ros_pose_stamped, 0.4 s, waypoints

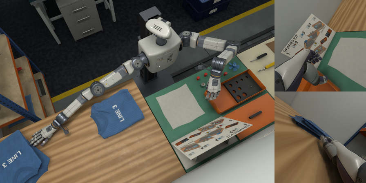R 203 -1059 760, 8 -51 -86, 14 -85 51, 31, tips 56 104 74, 27 144 97, 4 155 100, -18 145 98, -40 122 85. L 533 65 987, 1 0 -100, -81 59 -1, 60, tips 15 -9 124, 21 -84 126, 4 -84 125, -12 -84 122, -27 -87 110. Base. Camera 808 -565 2201, -39 17 -91, 48 87 -4
right_pose: {position: {x: 0.2028, y: -1.0589, z: 0.7601}, orientation: {x: 0.961, y: 0.078, z: 0.018, w: 0.266}}
right_gripper: {position: 0.0306}
right_thumb: {thumb_x: 0.0557, thumb_y: 0.1036, thumb_z: 0.0740}
right_index: {index_x: 0.0265, index_y: 0.1437, index_z: 0.0966}
right_middle: {middle_x: 0.0041, middle_y: 0.1547, middle_z: 0.0995}
right_ring: {ring_x: -0.0176, ring_y: 0.1446, ring_z: 0.0977}
right_little: {little_x: -0.0398, little_y: 0.1225, little_z: 0.0852}
left_pose: {position: {x: 0.5327, y: 0.0652, z: 0.9871}, orientation: {x: -0.452, y: 0.892, z: -0.002, w: 0.003}}
left_gripper: {position: 0.0597}
left_thumb: {thumb_x: 0.0146, thumb_y: -0.0093, thumb_z: 0.1242}
left_index: {index_x: 0.0211, index_y: -0.0840, index_z: 0.1255}
left_middle: {middle_x: 0.0037, middle_y: -0.0840, middle_z: 0.1249}
left_ring: {ring_x: -0.0122, ring_y: -0.0843, ring_z: 0.1217}
left_little: {little_x: -0.0275, little_y: -0.0866, little_z: 0.1095}
base: {forward: 0.0000, left: 0.0000, turn_left: 0.000}

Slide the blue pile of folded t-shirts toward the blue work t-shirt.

right_pose: {position: {x: 0.2031, y: -1.0587, z: 0.7592}, orientation: {x: 0.961, y: 0.079, z: 0.018, w: 0.264}}
right_gripper: {position: 0.0296}
right_thumb: {thumb_x: 0.0557, thumb_y: 0.1037, thumb_z: 0.0739}
right_index: {index_x: 0.0266, index_y: 0.1441, index_z: 0.0963}
right_middle: {middle_x: 0.0046, middle_y: 0.1520, middle_z: 0.1036}
right_ring: {ring_x: -0.0177, ring_y: 0.1446, ring_z: 0.0976}
right_little: {little_x: -0.0402, little_y: 0.1225, little_z: 0.0859}
left_pose: {position: {x: 0.5327, y: 0.0649, z: 0.9871}, orientation: {x: -0.452, y: 0.892, z: -0.002, w: 0.003}}
left_gripper: {position: 0.0600}
left_thumb: {thumb_x: 0.0147, thumb_y: -0.0091, thumb_z: 0.1242}
left_index: {index_x: 0.0211, index_y: -0.0842, index_z: 0.1255}
left_middle: {middle_x: 0.0038, middle_y: -0.0842, middle_z: 0.1249}
left_ring: {ring_x: -0.0121, ring_y: -0.0845, ring_z: 0.1217}
